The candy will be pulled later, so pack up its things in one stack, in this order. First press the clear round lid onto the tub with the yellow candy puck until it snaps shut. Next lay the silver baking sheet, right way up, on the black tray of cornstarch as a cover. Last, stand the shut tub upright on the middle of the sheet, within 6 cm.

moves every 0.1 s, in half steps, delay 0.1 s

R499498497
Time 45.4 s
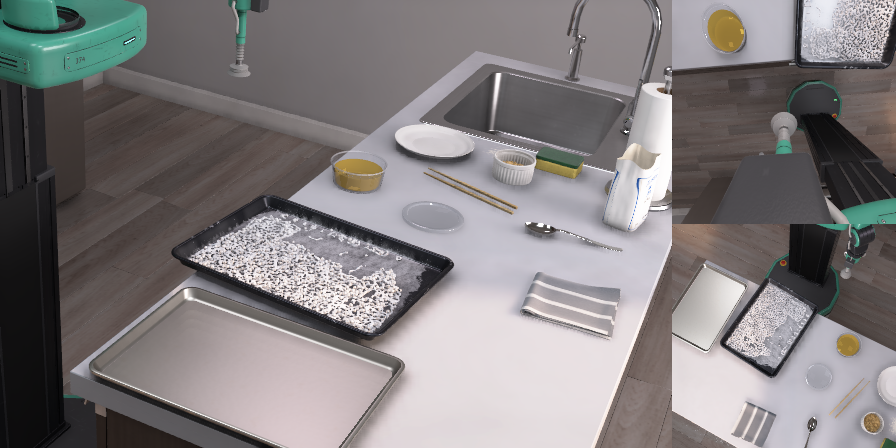C528 R469667706500600500457500410040e419542680

R499504497
R499514497e501516503
R499528497e500532500
R499538497e500542500
R498548499e505546504
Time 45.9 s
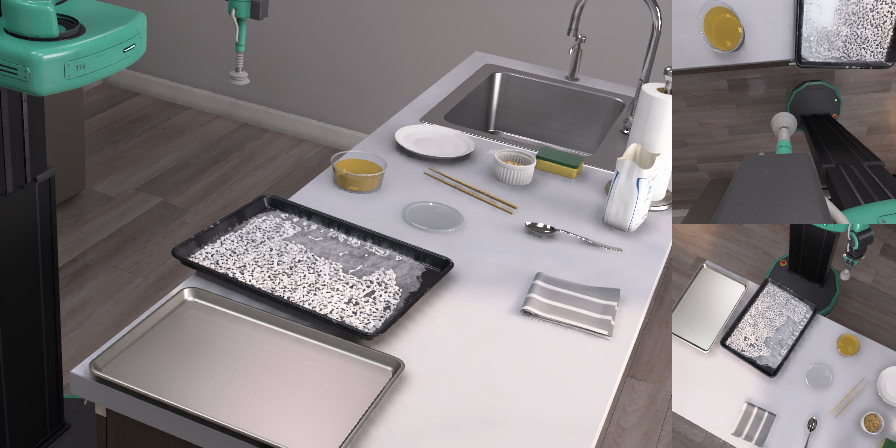C528 R469673706500600499457499410040e419547680

R498552499e507546504
R499546497e503544503
R501540498e502542501
R499538497e502540501
R499538497e502540501
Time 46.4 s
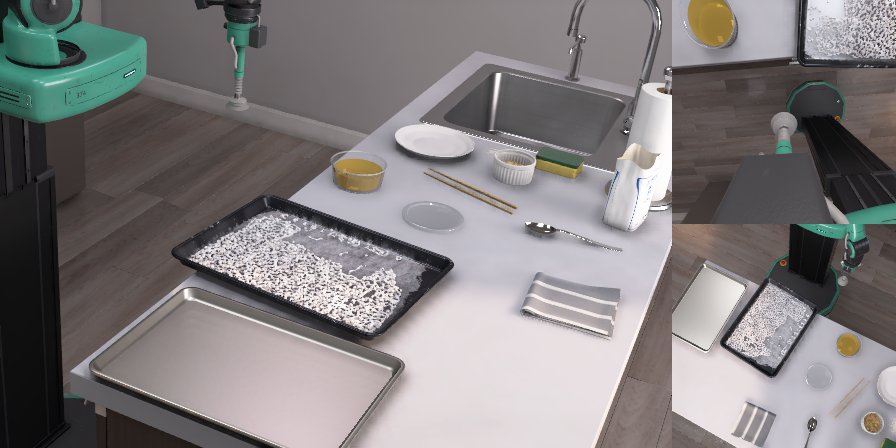C528 R469685706500600499457499410040e420557681

R499536497e500540500
R499536497e500540500
R499536497e500540500
R499538497e500540500
R498532499e498538499
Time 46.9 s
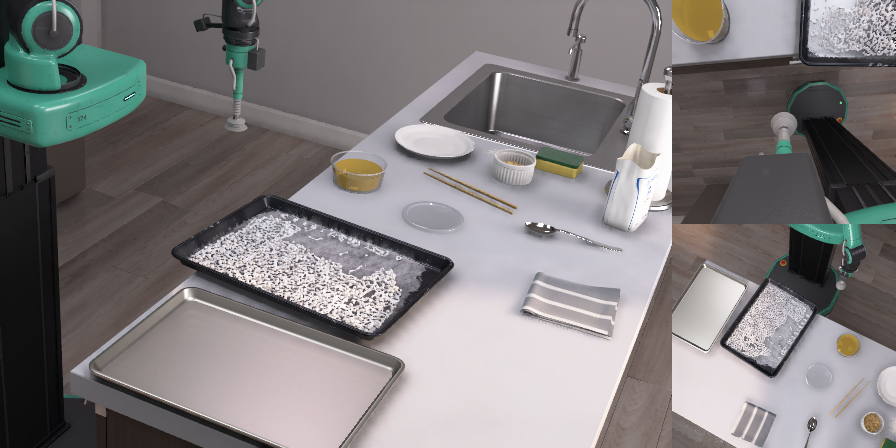C528 R469696706500600500457499410040e419568681

R498520499e494530498
hold
hold
R501500498
hold
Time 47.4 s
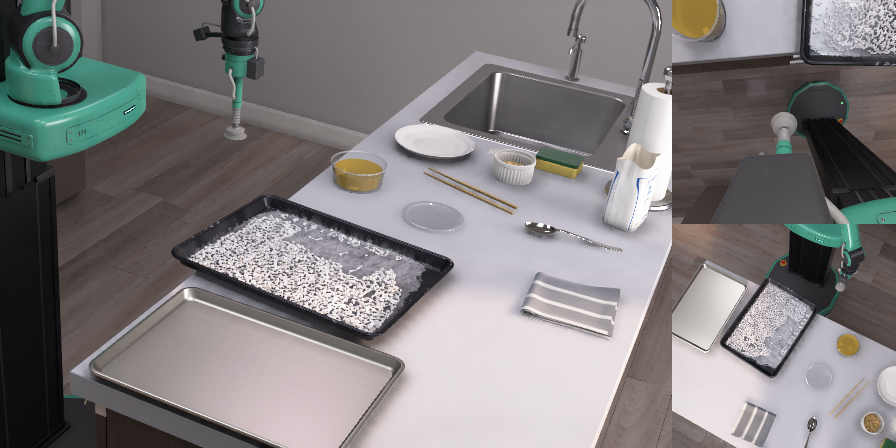C528 R469699706500600500457499410040e418574680

hold
R517500493501498498500
R537498489501496496500
R564496483500494494500
R586496475499492491500
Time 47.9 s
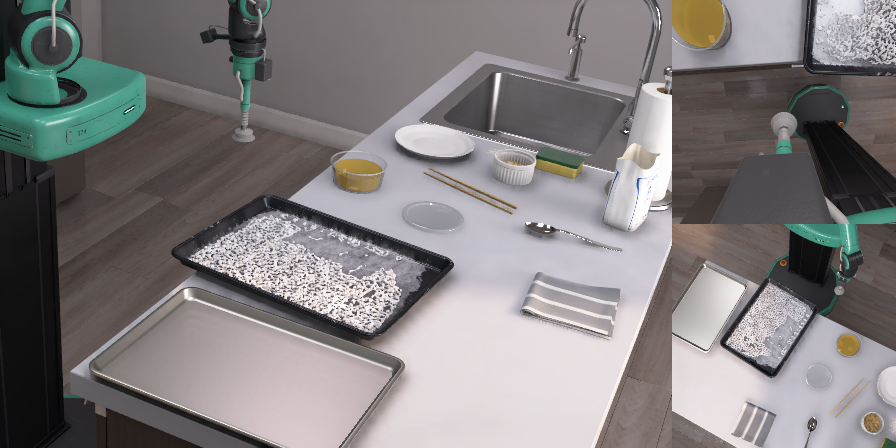C528 R474699704501600500459500409040e420575680

R597496472499490489500
R600496471499488489500
R601496471499484489500
R601496473498484487500
R601496473498484487500
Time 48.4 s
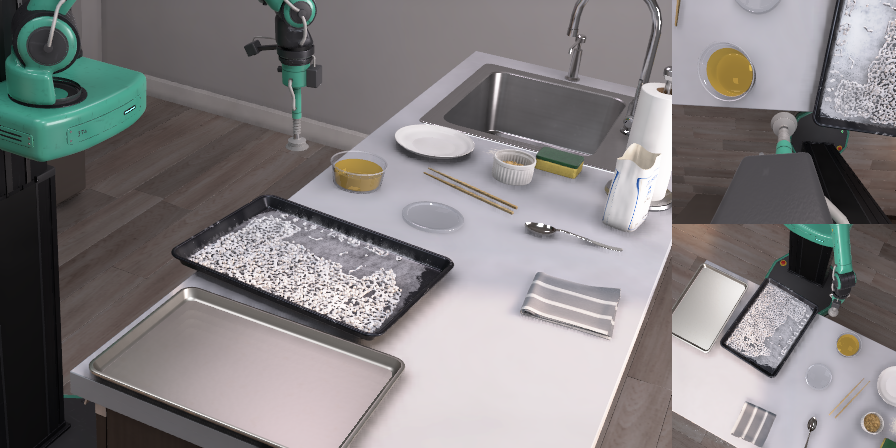C528 R505699696511599500472503404040e435583678

R599496473497482489500
R600496471497480489500
R599496473498480487500
R601500473498480487500
R600508475497478489500
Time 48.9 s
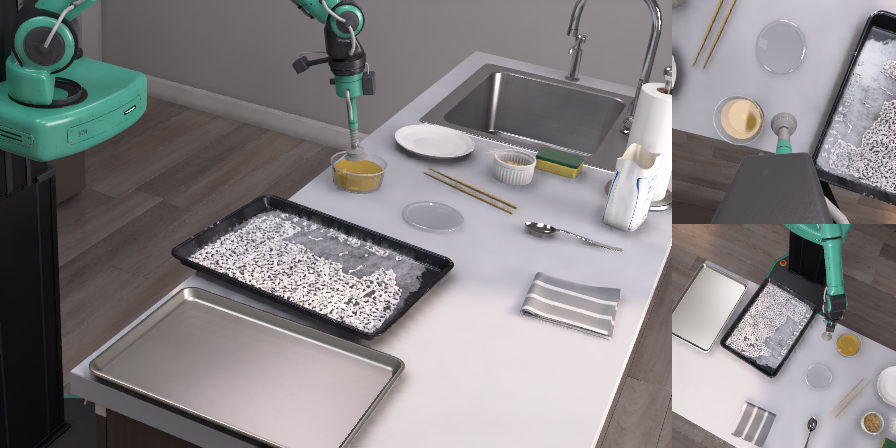C528 R530698689519598501488503401040e446591676

R598518477497478489500
R595528478498478487500
R583544482497480489500
R569554486497484491500
R546552494
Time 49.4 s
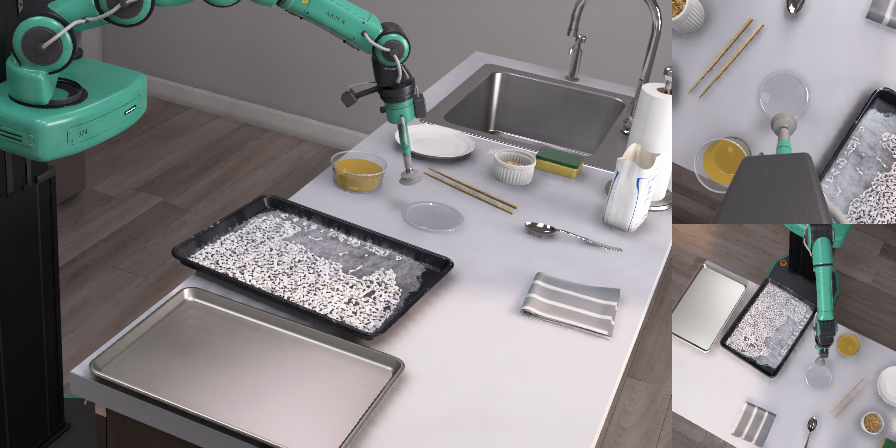C528 R558709683527596503510500400040e463618673

R523538499
R506518502501500496500
R500504500
R496498499
hold
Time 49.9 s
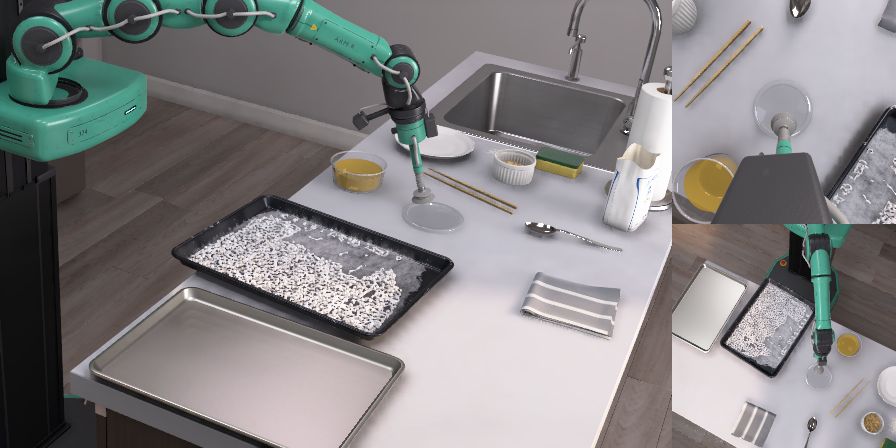C528 R561714683529596503511500401040e465624673

R498500499
R499510502
R503520503
R505530504
R506532502
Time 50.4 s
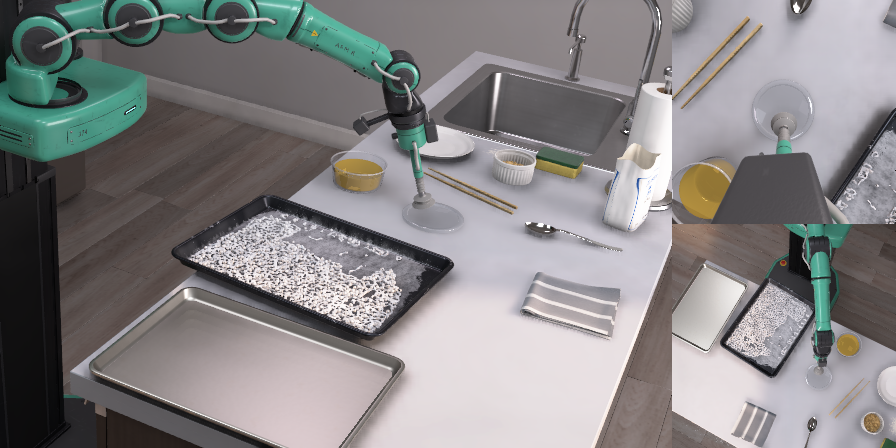C528 R562718684529596503511500401040e466627673

R506530500
R508524501
R508520501
R504518499
R500512500
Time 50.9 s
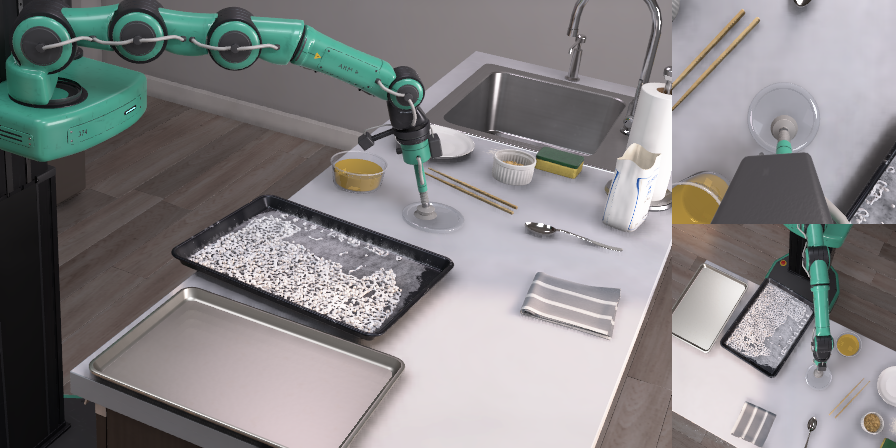C528 R565725684529596503511500401040e468641674

hold
hold
R496502499501500498460
hold
hold
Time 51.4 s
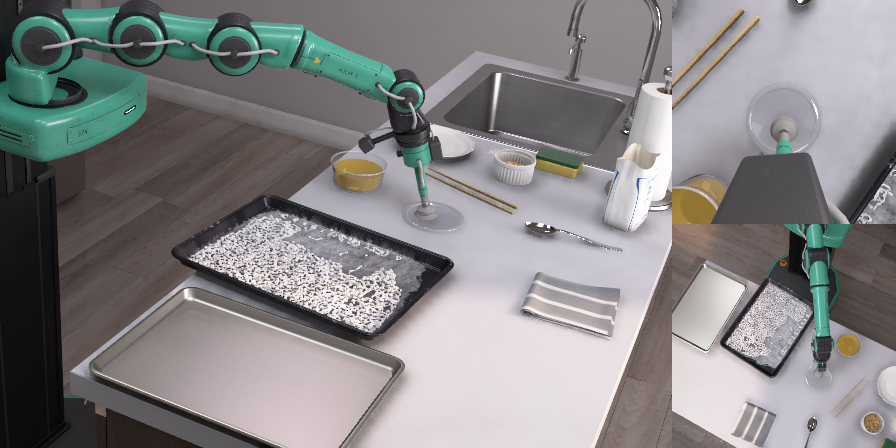C528 R565726684529596503511500401040e468641674

hold
hold
hold
hold
hold
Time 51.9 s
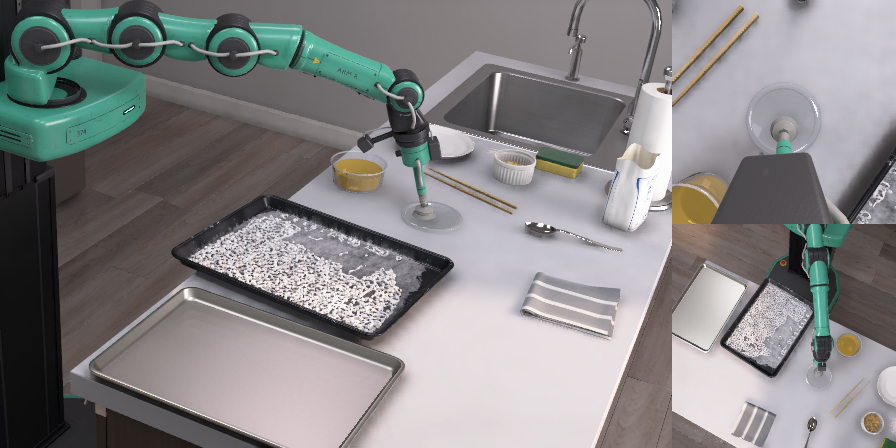C528 R564726684528596503510500401000e468642674

hold
R503488499
R503474499
R504454499
R501440498
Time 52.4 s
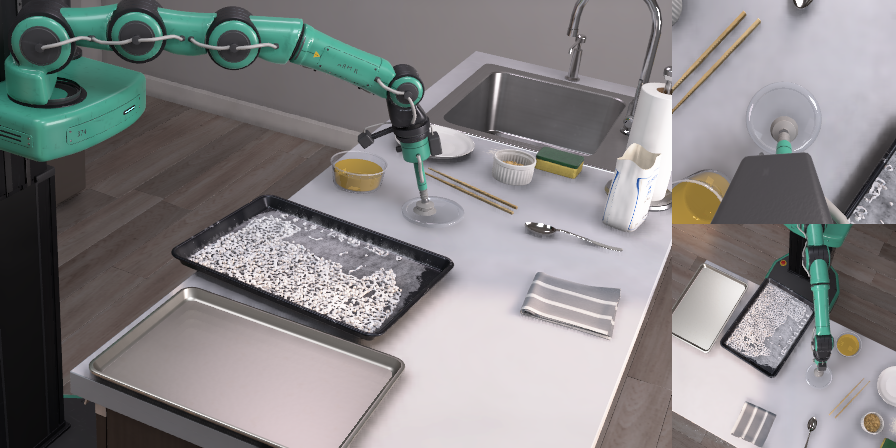C528 R565722684529596503511500401000e468639674

R499432497501500498500
R499434497
R499448497501500498500
R501466498
R501482498501500498500
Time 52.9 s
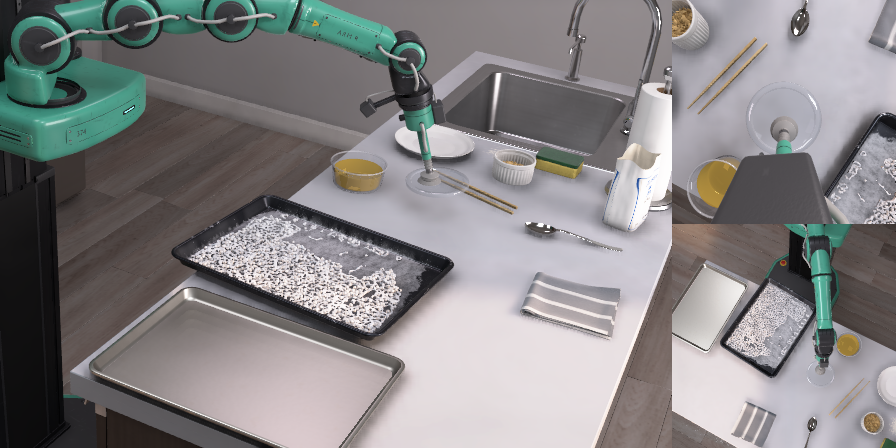C528 R565706684531595504511500401000e466627673

hold
hold
hold
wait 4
R489498507501498498500
R476498517500496500500
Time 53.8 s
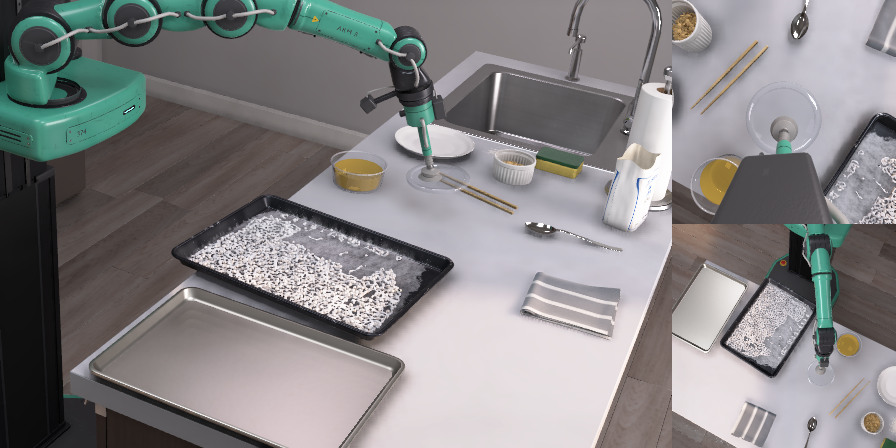C528 R565705684531595504511500401000e466625673

R457498535499492502500
R440500550499490504500
R429498559499488504500
R420498567498486506500
R417500568500484506500
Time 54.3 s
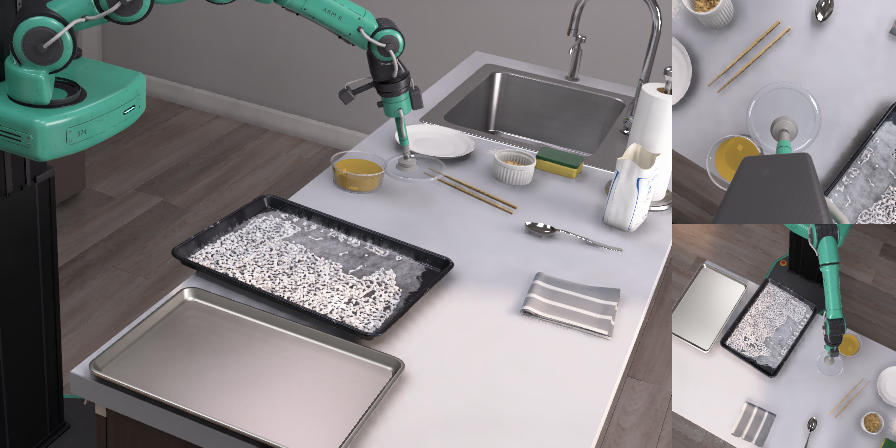C528 R552705695529595505518500402000e459611678

R420502567500484506500
R429506559501484504500
R440510550499486504500
R458516533499492502500
R477518518502496501500
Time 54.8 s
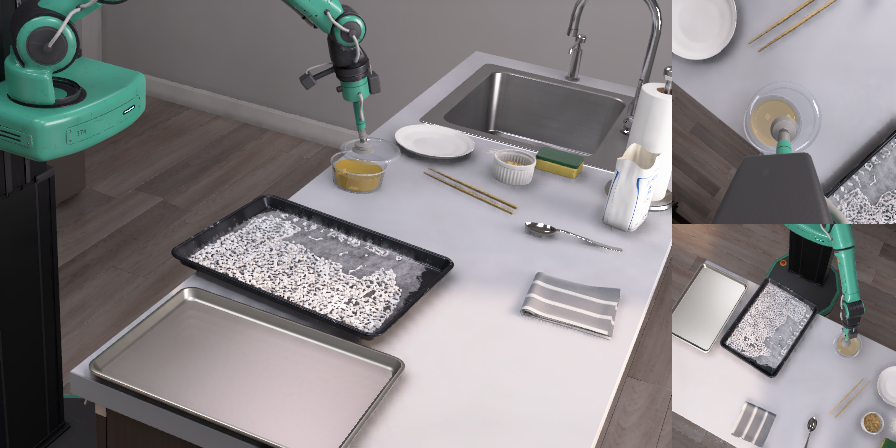C528 R531707714524597508533499406000e449600686

R490512505
hold
R501498498500500500500
hold
R501500498
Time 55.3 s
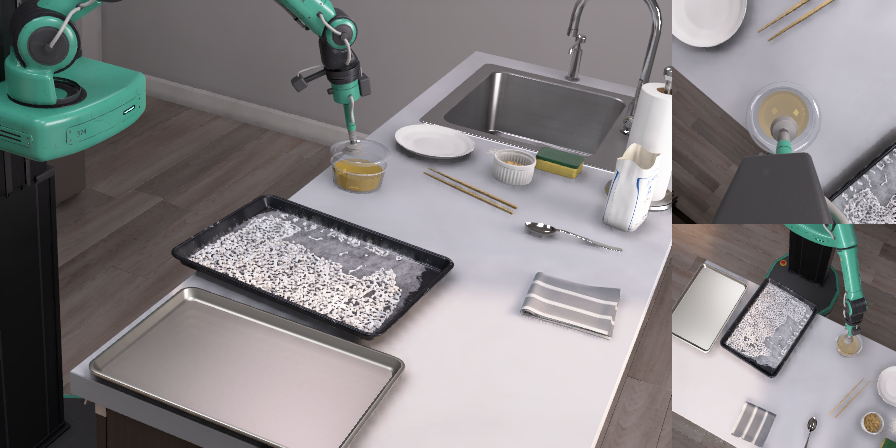C528 R529709716523597508534500406000e449600687

R501502498
R501508498500500500500
R501516498499500502500
R501520498
R501520498499500502500
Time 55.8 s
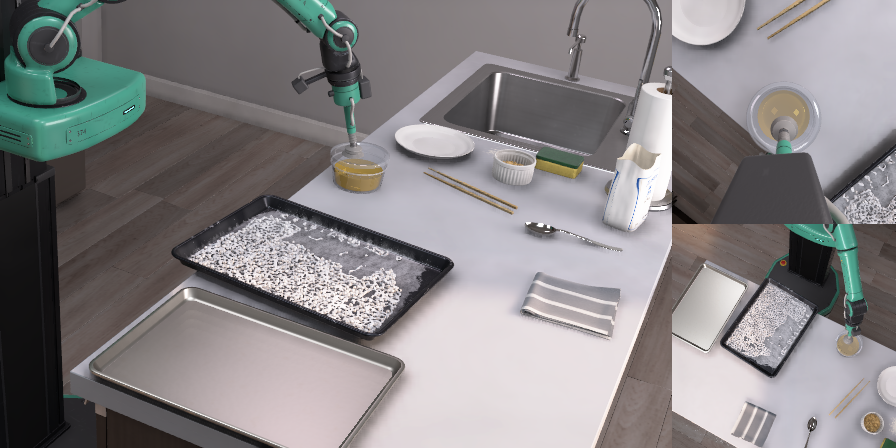C528 R529711716522597508534500406000e450602687

R499518497
R501516498
R501516498
R499520497
R499520497
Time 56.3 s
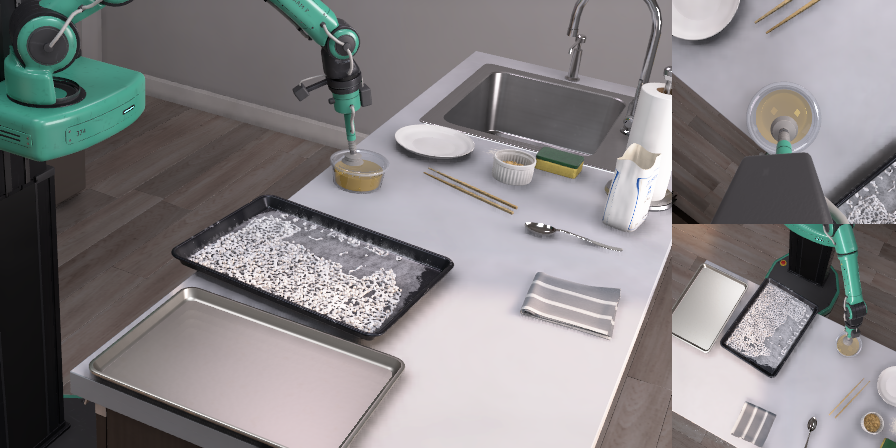C528 R529715716521597508534500406000e452605688

hold
R499514497
R499508497
R499500497
R499492497
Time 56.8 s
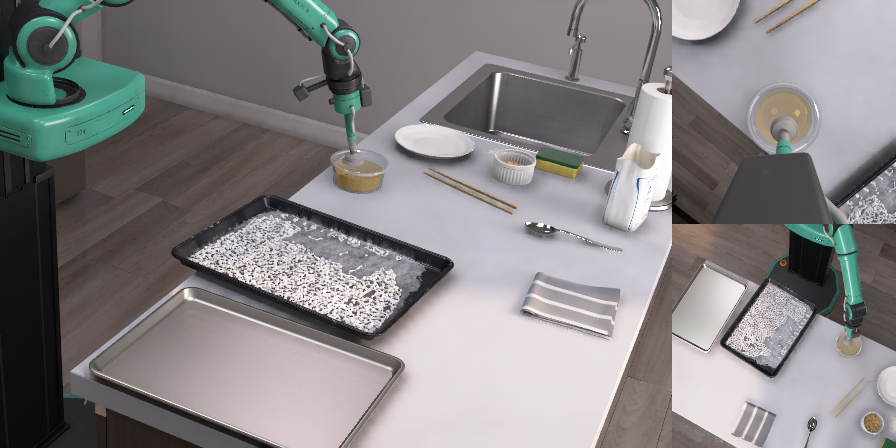C528 R529715716521598507534500406000e452605688

R499486497
R499482496
hold
R501492498
hold
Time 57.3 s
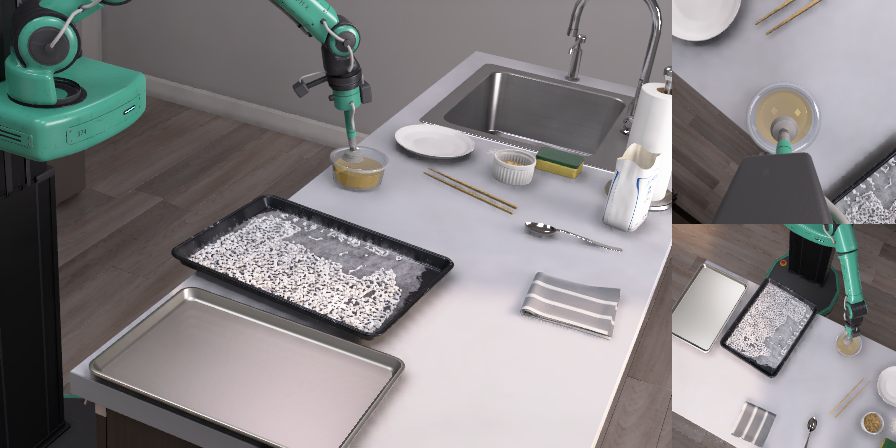C528 R529713716521598507534500406000e451603688

hold
hold
R501502498
R501506498
R499508497
R499508497501500498530
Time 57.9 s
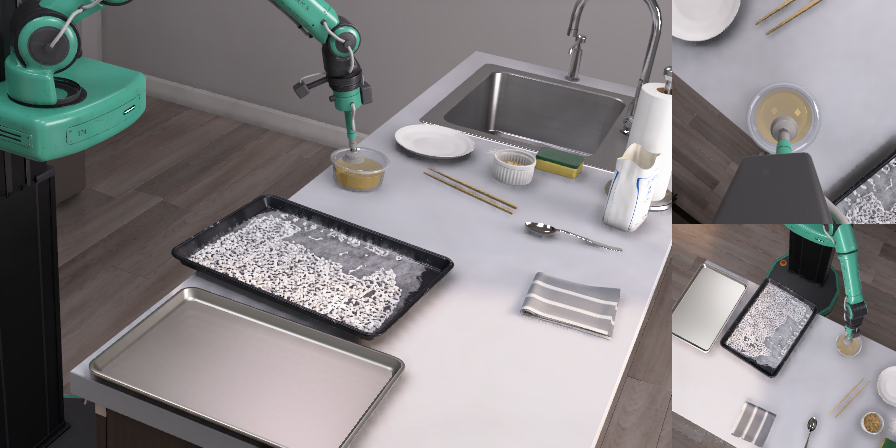C528 R529714716521598507534500406000e451604688

hold
R498502499
R498502499500500500500
hold
hold
